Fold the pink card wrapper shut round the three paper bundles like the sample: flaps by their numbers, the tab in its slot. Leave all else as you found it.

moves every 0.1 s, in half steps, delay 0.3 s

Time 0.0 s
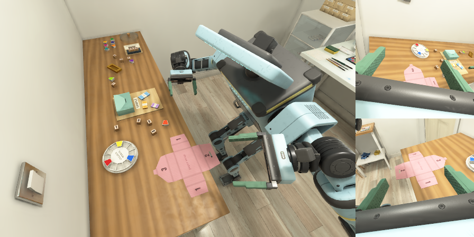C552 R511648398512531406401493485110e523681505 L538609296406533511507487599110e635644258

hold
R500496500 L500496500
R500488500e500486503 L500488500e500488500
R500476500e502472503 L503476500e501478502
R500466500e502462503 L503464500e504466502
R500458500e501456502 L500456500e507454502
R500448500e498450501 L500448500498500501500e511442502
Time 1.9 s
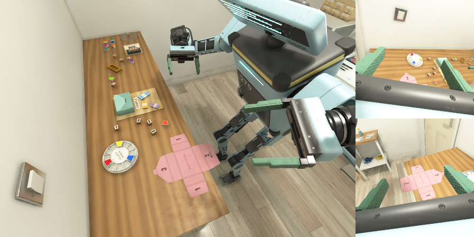C552 R512614398512531406401492485110e525646506 L539575296406531511507487599110e642606260

R500462500e514452502 L501460502e523440508
R500464500e516452501 L500460500e530432510
R500462500e516450501 L499464498e542412516
R500466500502500499500e518454501 L497468500e548400521
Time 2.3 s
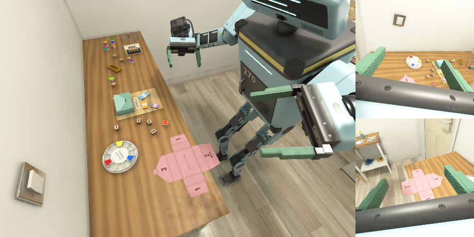C552 R512605398512531406402491485110e527636506 L539566296406531511507488599110e646594261

R498478501e523458501 L496478498502500499500e547402523
R497492500502500499500e521472502 L493492498500500497500e530424517
R496504498500500497500 L493504498500500497500
R496508498
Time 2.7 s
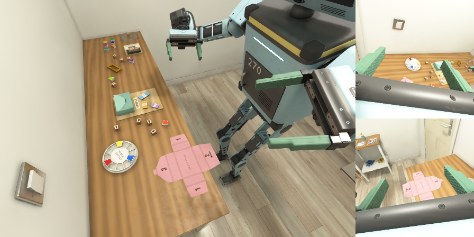C552 R512598398512531406402492485110e531626507 L538559296406532511507487599110e656573265

R500500500 L499498498
hold
hold
B500501501
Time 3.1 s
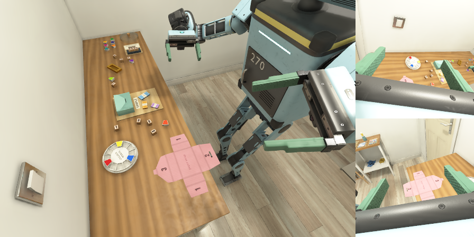C552 R511599398513531406401493485110e533626507 L537560296406533511507486599110e657569266

B503504506
B509511514
B515519524
R497500492502500499500 B519526532
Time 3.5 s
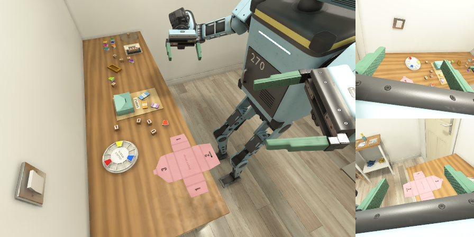C552 R511598396513531406402493484110e532625505 L539559294406533510506487599110e658569266

B522531537
B525534540
B525534542
L500500500 B523532540
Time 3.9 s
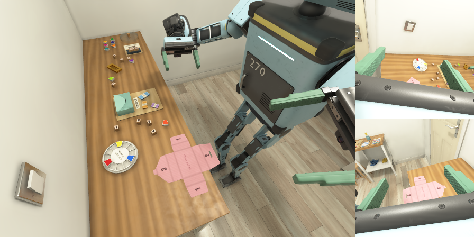C552 R508599372523531408404493474110e520625485 L546560273406533501496487599110e667569258

B521529536
R502496503 B518524529
B513517522
B507509512
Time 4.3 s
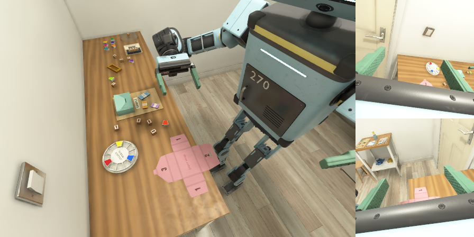C552 R508599346532531411407494464110e506625457 L555560251406533491486486598110e679569248

hold
R500498507
hold
hold
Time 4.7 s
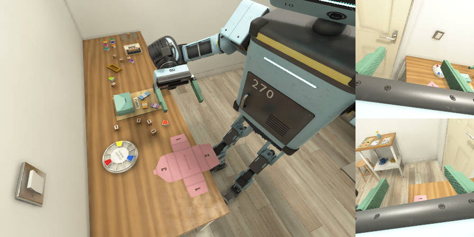C552 R508598335536531412409493460110e502625446 L560560243406533487482487597110e684569245

hold
hold
hold
hold
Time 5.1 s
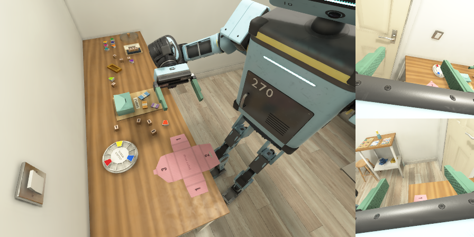C552 R508598336536531412408493460110e502625446 L560560243406533487482487597110e683569245

R490512520502502499500 L500526500499502498500
R481524542502506499500 L497552500499506498500e467612465
R475530551503508500500 L497562502499508498500e447646465
R471532559504510499500 L495570504498510497500e452636483
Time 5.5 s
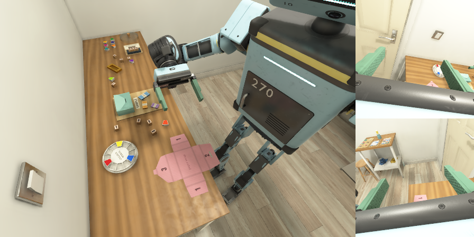C552 R507600339535532412408494461110e503625448 L560563243407534488483487598110e683572244

R463542577506516498500 L493592510495516494500e470614503
R456552592508522497500e559458610 L487606520493522490500e482594513
R460550590510524497500e562464594 L485600526493524490500
R462544580510522497500e563502558 L481588529493524490500
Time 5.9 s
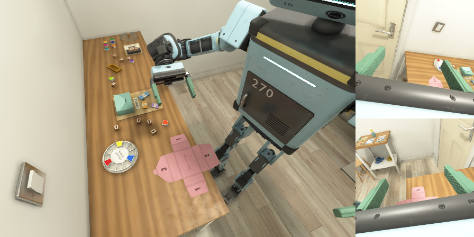C552 R501607351528534410405496469110e511623464 L559578245407535495491489599110e674602240

R461548579512524496500e570546530 L478590531494526489500
R453556595514532495500e582554526 L472598543493532488500
R447564609515538494500e590542530 L465606556490536487500
R446566615518542494500 L460604567489538486500e443542497
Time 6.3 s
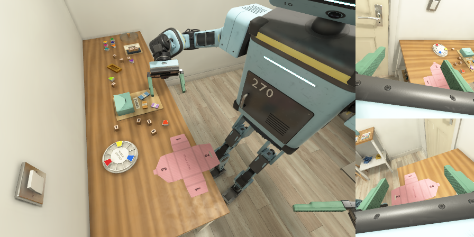C552 R492617369513540409401499486110e525623479 L555598251410542510509495599110e672613243

R444566616518544494500e579512529 L456598572488540484500e426554500
R444570616518544494500e575506527 L452596576491540484500
R443566617518542494500 L450588580489538486500
R444568616517542492500 L450586584490534487500
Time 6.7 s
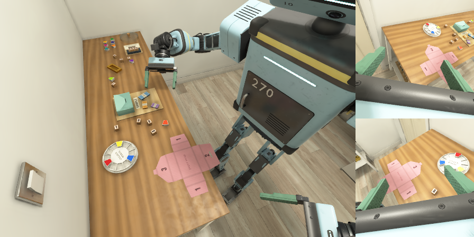C552 R481631393488551415401503515110e543629486 L547621264421553531536499593110e661622243

R444568616515540494500 L449580585492530489500
R444568616516538495500 L447574589492528489500
R446566615516536495500 L447566589493524490500
R446566615514532495500 L452556580495516494500
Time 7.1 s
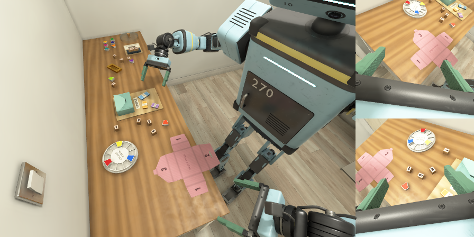C552 R469645418467561428411504545110e555630488 L536640282437562546559501581110e642633246

R448564611510526497500 L462542563498508497500
R452556600506518498500 L479520533
R464544579504512499500 L496504508
R481524542
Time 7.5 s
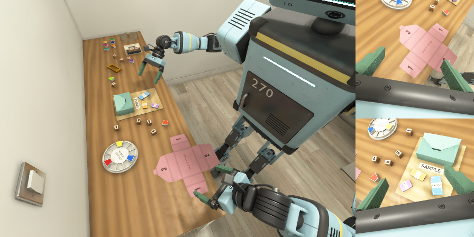C552 R457659442454569444423501564110e557631489 L526652299447567552570500572110e626640253

L502500499
R499500498
hold
R499508496502500499460
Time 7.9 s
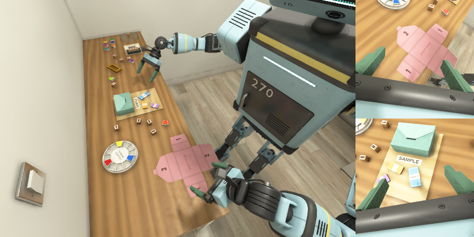C552 R452665453451570448427500568110e555631488 L525653300446567551569500572110e625640254

R495534484502500499460
R490562473500500500460
R485586464500502500460
R484590462
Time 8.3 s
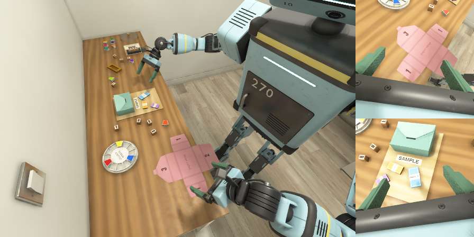C552 R451668451452571448427500568092e554631488 L525652301446567551569500572110e625640254

R483580468
R487558475
R492530486
hold
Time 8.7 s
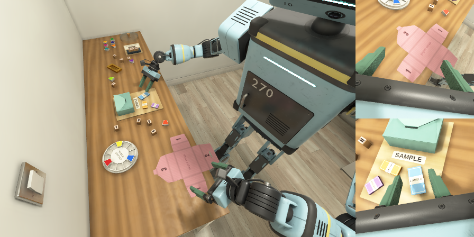C552 R448687443451571449427500569052e551638482 L525653300446567551569500572110e625640254

hold
hold
hold
hold
R498506501500498500500
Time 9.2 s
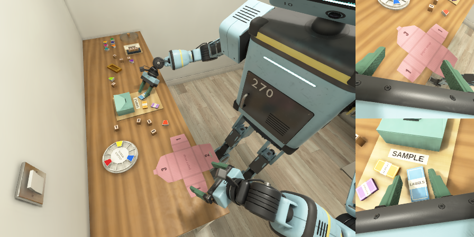C552 R447690442451571449427500569052e549639480 L525652300446567551569500572110e625640254

R498510501
R499512498500498500500
R499512498500498500500
R500512500
R500510500
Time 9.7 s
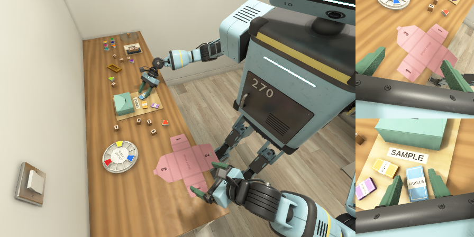C552 R447691442452571448427500568052e549640479 L525653300446567551569500572110e625640254

R500510500
R500512500
R500500500
hold
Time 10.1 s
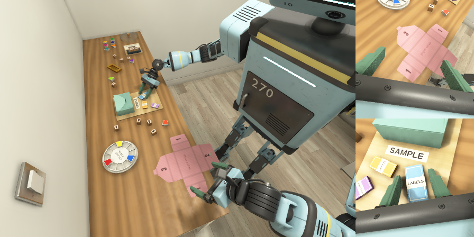C552 R447693442452571448426500568052e548640479 L525652300446567551569500572110e625640254

hold
hold
hold
hold
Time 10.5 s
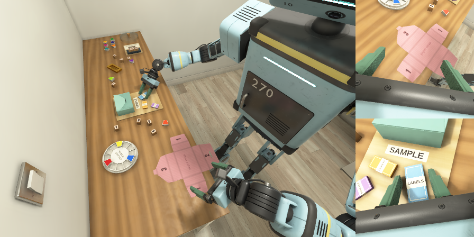C552 R447693442452571448426500568052e548640479 L525652300446567551569500572110e625640254

R500500500500500500497
hold
hold
R500502500
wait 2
R501502502500500500497
hold
R500502500502500499497
hold
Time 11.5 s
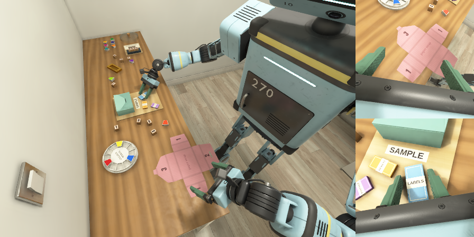C552 R447693442452570448426500567046e548640479 L525652300446567551569500572110e625640254

R500502500500500500497
hold
R500502500500500500497
hold
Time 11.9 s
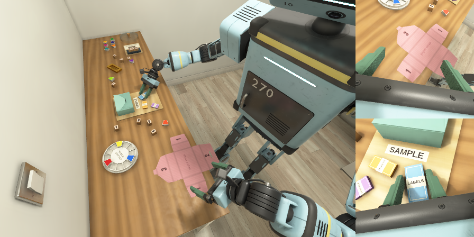C552 R447693442452571448426500567040e548640479 L525653300446567552569500572110e625640254

R500502500502500499497
hold
R500502500500500500497
hold
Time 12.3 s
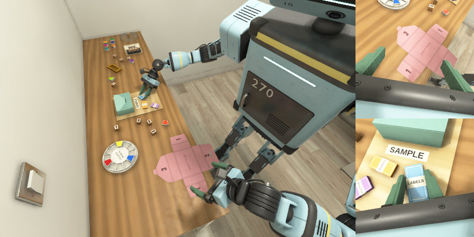C552 R447693442452571448426500567036e548640479 L525653300446567552569500572110e625640254

hold
hold
R515474476500496500497
R533448451500490500500
R552444422501482502500
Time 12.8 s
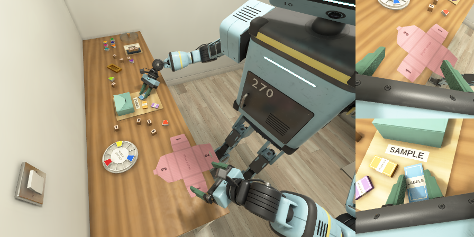C552 R447693442452571448426500567035e548640479 L525652300446567552569500572110e625640254

R567458403500476500500
R575472392500470500500e512500503
R575480390500466500500e505506496
R575488387499464498500
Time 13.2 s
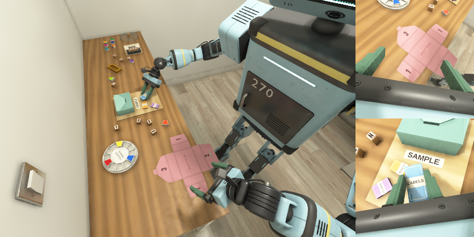C552 R455684430457571444420499560035e553637483 L525652300446567551569500572110e625640254

R575490387499462498500
R577494388500460500500
R578498387500460500500
R577500388499460498500
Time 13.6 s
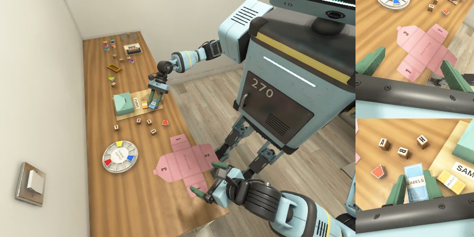C552 R474680403475571434406500535035e552638482 L525653300446567551569500572110e625640254

R575502387499460498500e464530455
R575506390497462500500e465538443
R575508390498462501500e467540435
R576514391500466500500e471544427
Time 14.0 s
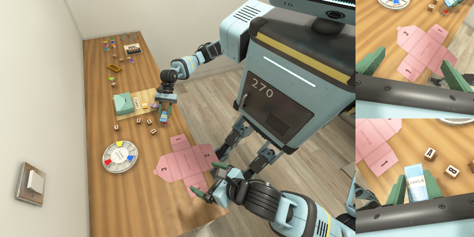C552 R489680382493571430400500510035e544642475 L525652300446567551569500572110e625640254

R575512390500470500500e478544417
R575522392500472497500e487544412
R569526399500476500500
R554536422500486500500
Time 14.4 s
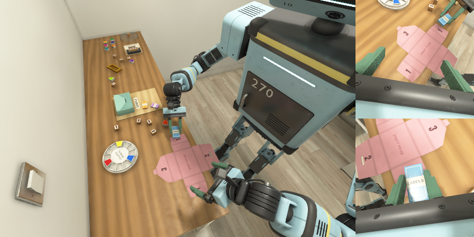C552 R505682358512571430401500483035e538652460 L525652300446567551569500572110e625640253

R536534448500494500500
R517522475
R505508494
hold
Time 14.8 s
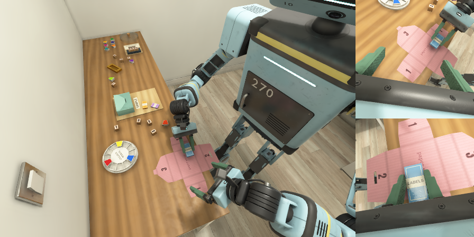C552 R519689339522571433405500469035e538658445 L525653300446567552569500572110e625640254

hold
R500500500
hold
R500502500
R500506497500498500500
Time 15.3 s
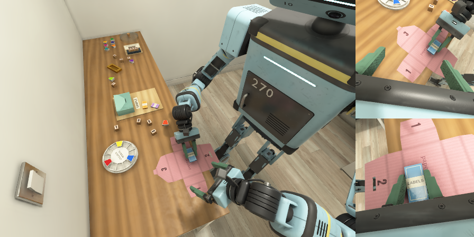C552 R520690337522571433405500469035e539659444 L525652300446567551569500572110e625640254

R501510494
R502510493500498500500
R502510496
R500508497
R500508500
